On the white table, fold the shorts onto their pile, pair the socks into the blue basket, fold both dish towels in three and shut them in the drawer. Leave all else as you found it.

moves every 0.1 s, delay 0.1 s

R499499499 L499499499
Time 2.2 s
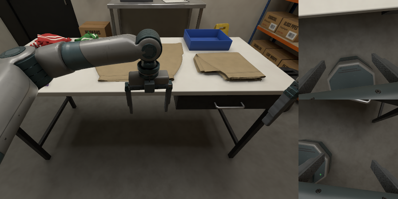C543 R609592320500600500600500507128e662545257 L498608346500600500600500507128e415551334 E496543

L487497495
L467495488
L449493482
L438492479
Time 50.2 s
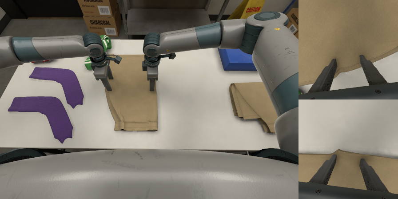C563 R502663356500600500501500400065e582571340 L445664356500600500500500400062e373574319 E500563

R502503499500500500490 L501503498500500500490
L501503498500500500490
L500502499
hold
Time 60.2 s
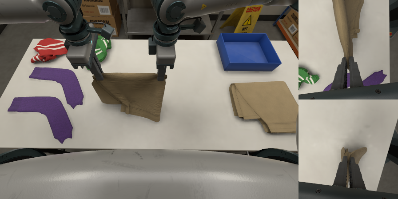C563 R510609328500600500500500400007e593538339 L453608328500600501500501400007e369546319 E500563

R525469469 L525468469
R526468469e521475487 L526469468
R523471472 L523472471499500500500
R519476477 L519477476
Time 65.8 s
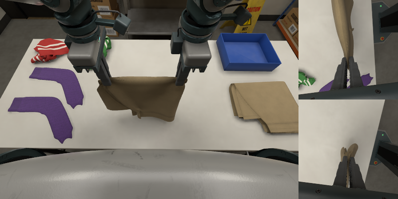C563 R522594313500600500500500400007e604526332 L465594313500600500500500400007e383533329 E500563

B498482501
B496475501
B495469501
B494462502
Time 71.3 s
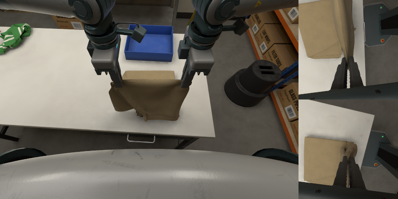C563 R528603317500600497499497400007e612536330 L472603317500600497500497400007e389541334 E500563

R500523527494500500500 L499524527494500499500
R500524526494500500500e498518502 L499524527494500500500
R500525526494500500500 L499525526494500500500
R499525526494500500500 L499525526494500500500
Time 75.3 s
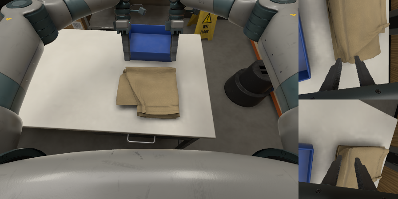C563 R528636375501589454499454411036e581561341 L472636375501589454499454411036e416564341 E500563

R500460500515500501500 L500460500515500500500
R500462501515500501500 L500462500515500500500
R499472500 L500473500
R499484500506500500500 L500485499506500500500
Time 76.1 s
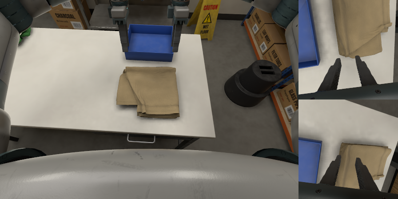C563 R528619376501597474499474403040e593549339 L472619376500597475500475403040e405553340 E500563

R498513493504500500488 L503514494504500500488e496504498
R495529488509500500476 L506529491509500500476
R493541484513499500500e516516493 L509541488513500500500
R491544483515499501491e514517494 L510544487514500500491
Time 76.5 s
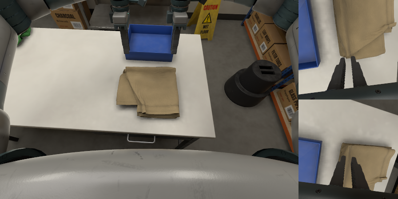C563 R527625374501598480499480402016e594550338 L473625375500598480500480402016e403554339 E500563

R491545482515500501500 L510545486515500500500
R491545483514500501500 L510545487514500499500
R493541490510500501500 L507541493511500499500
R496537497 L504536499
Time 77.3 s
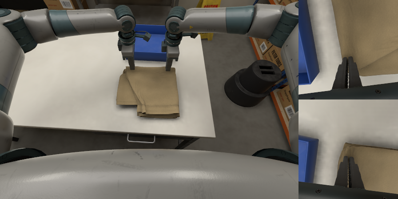C563 R523650370500600499500499400004e598562336 L476650372500600500500500400004e400567336 E500563

R500512504 L500512504
L500507502
R501503500
hold
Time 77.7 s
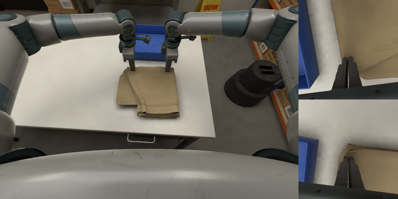C563 R523653372500600499500499400004e597565336 L476654374501600500500500400004e401570336 E500563

R501501499
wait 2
R501491499501500500500 L500489499
R502480498501500500506 L499478498500500501506e500486503
R506466495 L496465495e494478502
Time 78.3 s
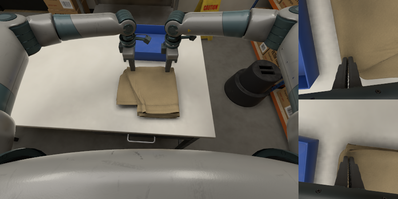C563 R523653372500600500500500400005e597565336 L476653374501600500500500400004e401570336 E500563

R510457490501501499517 L491457490500500500517
R515453485 L485453485
R518453482500500500516 L481452482500500500517
R521454479500500500500 L477454479
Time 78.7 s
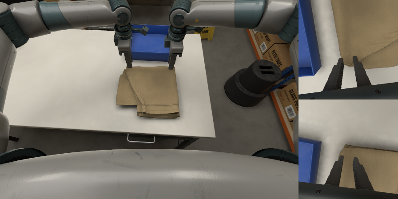C563 R526641370500600501499501400027e602558335 L474641371500600500500500400026e397562336 E500563

R524457478500500500508 L476456477500500501507
R521464479 L479463479
R517472484e518483491 L483472483
R510483489e510489495 L489482489499500500500
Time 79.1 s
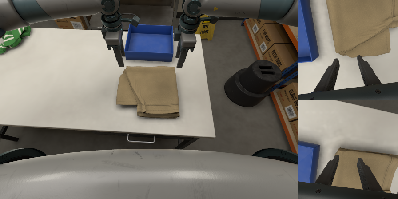C563 R533627364500600501499501400051e611550331 L467627365500600501500501400050e388555333 E500563

Re503493498 L495491495
hold
R501499499
hold
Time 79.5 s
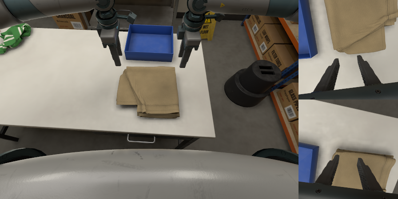C563 R535624361500600501499501400051e614547329 L464623363500600500500500400050e385553331 E500563

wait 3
R499498499
hold
hold
R500499499 B500501500
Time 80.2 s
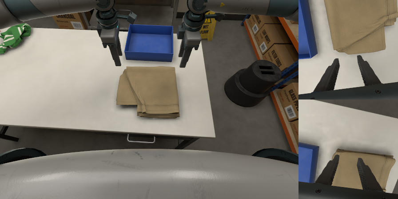C563 R535624361500600501499501400051e614547329 L464623363500600500500500400050e385553331 E500563

B500504500
B501509500
B501514499
B501518499
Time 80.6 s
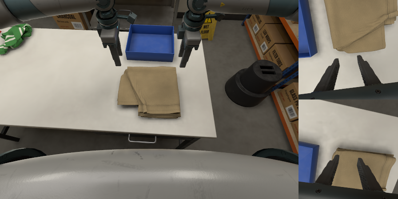C563 R535624361500600501499501400051e614547329 L464623363500600500500500400050e385553331 E500563

B502522499
B502527499
B502531499
B503535499
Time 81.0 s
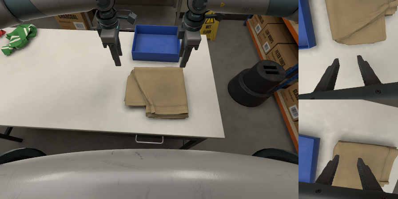C563 R535624361500600501499501400051e615547329 L464623363500600500500500400050e386553331 E500563

B503539498
B503543498
B504547498
B504550498
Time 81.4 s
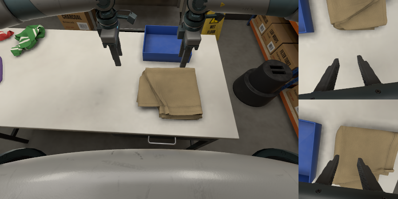C563 R535624361500600501499501400051e613547329 L464623363500600500500500400050e385553331 E500563

B504553498
B504557498
B505560498
B505562497
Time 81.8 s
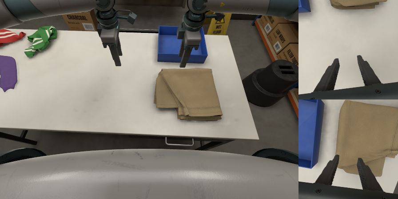C563 R535624361500600501499501400051e617547329 L464623363500600500500500400050e388553331 E500563

B505565497
B505567497
B506569497
B506571497
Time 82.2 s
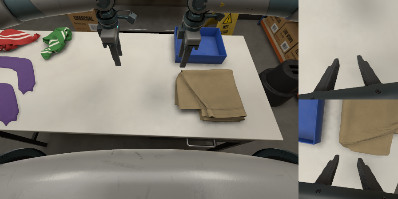C563 R535624361500600501499501400051e614547329 L464623363500600500500500400050e385553331 E500563

B505572497
B505573498
B506574498
B506575497
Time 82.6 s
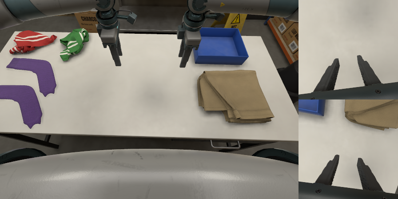C563 R535624361500600501499501400051e614547329 L464623363500600500500500400050e385553331 E500563

B506576496
B506576497
B506575497
B506574497
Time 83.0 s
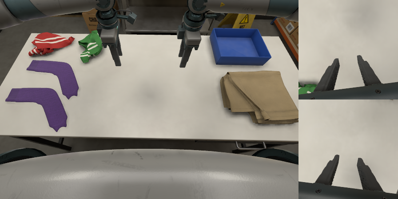C563 R535624361500600501499501400051e618547329 L464623363500600500500500400050e389553331 E500563

B506574497
B505573497
B505572497
B506570497
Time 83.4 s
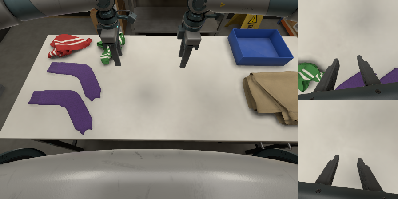C563 R535624361500600501499501400051e618547329 L464623363500600500500500400050e389553331 E500563

B506568497
B505566498
B505564498
B505561497
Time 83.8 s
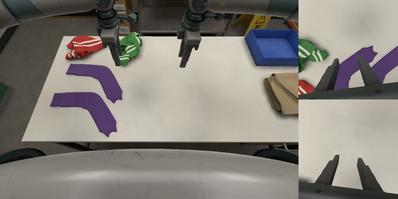C563 R535624361500600501499501400051e617547329 L464623363500600500500500400050e389553331 E500563

B504558497
B504555498
B504552498
B504548498
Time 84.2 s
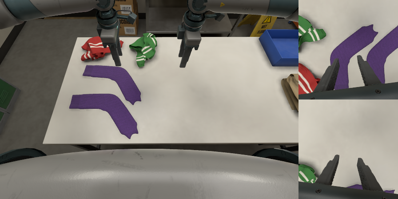C563 R535623361500600501499501400051e617547329 L464623363500600500500500400050e388553331 E500563

B503545498
B503541499
B503537499
B503533499
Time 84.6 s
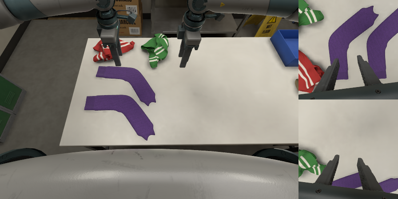C563 R536624361500600501499501400051e616547329 L464623363500600500500500400050e388553331 E500563

L501499499 B502529498
B502524498
B501520499
B501516500
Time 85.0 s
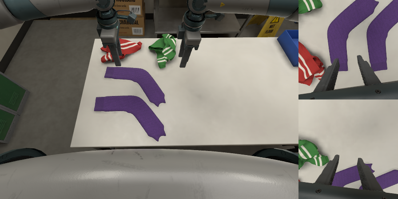C563 R536624361500600501499501400051e615547329 L464623363500600500500500400050e387553331 E500563

B501511500
B501506500
hold
hold
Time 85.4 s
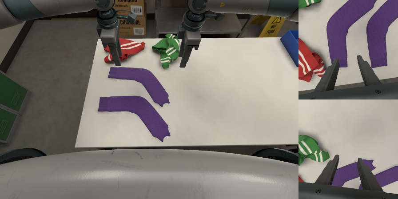C563 R536624361500600501499501400051e615547329 L464623363500600500500500400050e386553331 E500563

hold
hold
hold
R495505493500496500500 L495505502
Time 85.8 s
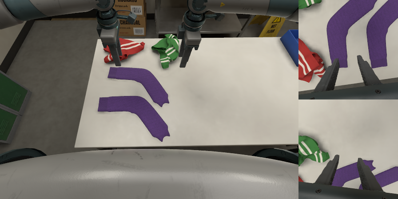C563 R535624361500600501499501400051e614547329 L464623363500600500500500400050e385553331 E500563

R490512486500492500497 L491512505500501500497
R483521477500487500500 L485521509
R478527472500484500500 L481528513500502500500
R474531467500481500500 L478531515501502500500
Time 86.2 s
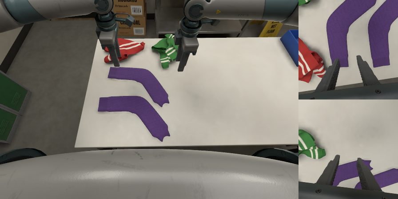C563 R532628357500600501509501400048e612549330 L461628365500600499499499400047e384555330 E500563

R473532466500480500496 L477533516501502500496
R474533465499480500500 L477534515501502500500
R474534466499480500500 L478535515501502500500
R477536468499481500500 L479537514501502500500
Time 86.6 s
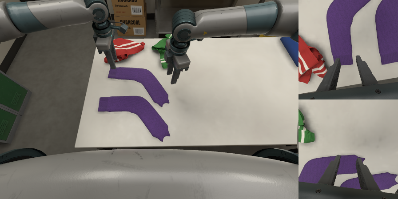C563 R524639346500600500530500405044e607556333 L454639370500600500496500400043e381560328 E500563

R479539470500483500500 L481539513501502500500
R482542474500489501500e481528504 L484542512e502519497
R485544477500494501500 L487543510
R489538483 L491538508
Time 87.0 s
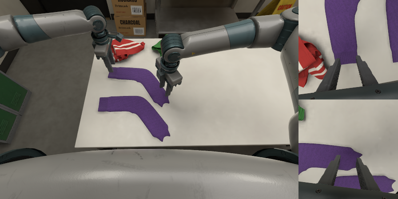C563 R517652337500600500546500411044e600565335 L448652375500600500494500400043e380567326 E500563

R493530488 L494530505
R497518493 L497517503
L499508500
hold
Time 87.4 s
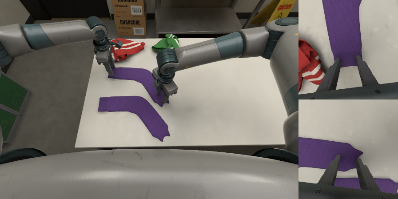C563 R514662333500600500547500412044e596572335 L446662377500600500494500400043e381572325 E500563

R500500499
hold
hold
R500501499 L500501499
R501504499 L500505499
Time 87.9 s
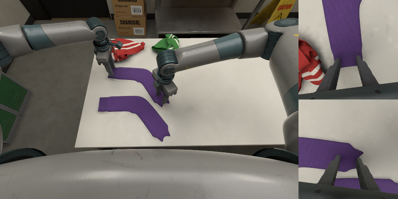C563 R514662333500600500547500412044e596573335 L446662377500600500494500400043e381572325 E500563

R501507499 L500508499
R501508499 L501509499
R501508499 L501508499
R500506499500500500497 L501506499500500500497
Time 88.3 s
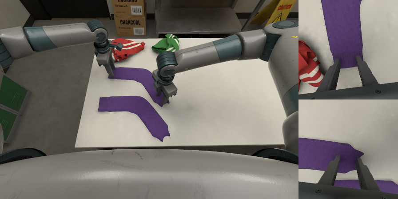C563 R514664333500600500547500412044e596574335 L446664377500600500494500400043e381573325 E500563

hold
L500504499
R501503499
L500503499
hold
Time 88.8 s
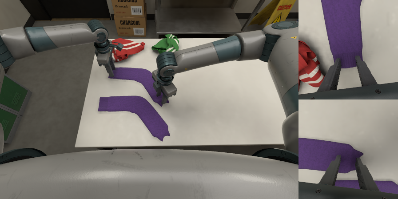C563 R514665334500600501547501412041e596575335 L446665377500600500494500400040e382574326 E500563

hold
R500502499500500499490 L500502499500500500490
R499502501500500499490 L500502499500500500490
R498502503500500500490 L500502499500500500492
R498502504499500500492
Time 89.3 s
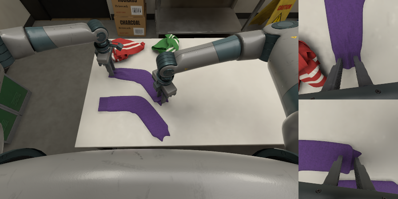C563 R514664334500600501547501412031e596574335 L446664377500600500494500400031e382574326 E500563

R498502505499500500490 L500502498500500500490
R498502505500500500492 L500502498500500500490
R498502505500500500490 L500502499500500500495
R497502505
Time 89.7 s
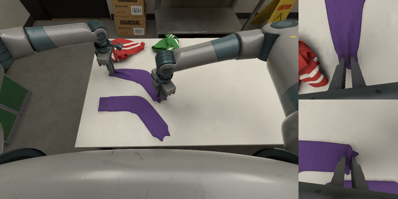C563 R513664336500600500547500412014e595574335 L446664377500600500494500400013e382574326 E500563

R498502504500500500495 L500502499500500500495
R498502504500500500495
hold
hold
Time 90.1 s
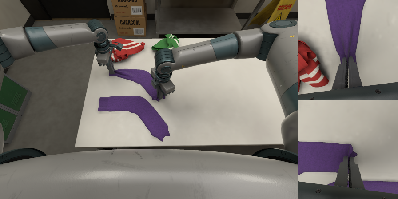C563 R512664337500600500547500412004e594574336 L446664377500600500494500400004e382574326 E500563

hold
R500501500 L500503499
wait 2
R500494499 L501495497
R501485498 L501487496
R501473496 L501474494
